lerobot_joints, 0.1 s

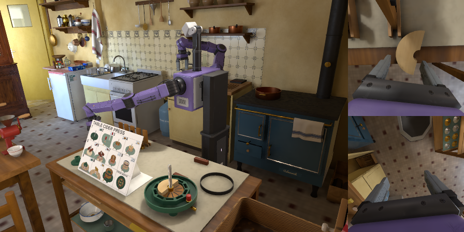R joints 152 54 64 115 -5 -125 100, 371 -206 422, 0 0 -100, 0 100 0, 94. L joints 67 45 115 24 -72 -115 9, 510 582 35, -30 0 -96, 11 99 -3, 78. Torso joints 744. Base. Camera -1051 1381 794, 65 -67 -35, -73 -69 -4
{"right_j1.pos": 151.6, "right_j2.pos": 54.4, "right_j3.pos": 64.4, "right_j4.pos": 115.1, "right_j5.pos": -4.9, "right_j6.pos": -124.9, "right_j7.pos": 100.2, "right_grip.pos": 100, "left_j1.pos": 66.5, "left_j2.pos": 44.5, "left_j3.pos": 114.5, "left_j4.pos": 24.1, "left_j5.pos": -72.1, "left_j6.pos": -115.2, "left_j7.pos": 9.4, "left_grip.pos": 83, "t1.pos": 744.0, "forward.pos": 0.0, "left.pos": 0.0, "turn_left.pos": 0.0}

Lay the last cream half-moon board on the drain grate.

{"right_j1.pos": 151.7, "right_j2.pos": 54.4, "right_j3.pos": 64.4, "right_j4.pos": 115.1, "right_j5.pos": -4.8, "right_j6.pos": -124.9, "right_j7.pos": 100.3, "right_grip.pos": 100, "left_j1.pos": 66.3, "left_j2.pos": 43.4, "left_j3.pos": 113.9, "left_j4.pos": 22.1, "left_j5.pos": -72.8, "left_j6.pos": -113.2, "left_j7.pos": 7.5, "left_grip.pos": 83, "t1.pos": 744.1, "forward.pos": 0.0, "left.pos": 0.0, "turn_left.pos": 0.0}
